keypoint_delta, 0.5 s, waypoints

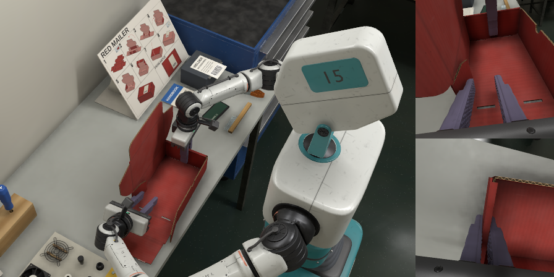R 9 1449 1086, -1 100 0, -40 0 -91, 9. L -104 1447 919, 35 50 80, 92 -1 -40, 35. Base. Camera 1477, 4 78 63, 100 -6 0

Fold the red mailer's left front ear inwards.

R500500500497501492504501508 L481483396462523500526523472 B500500500
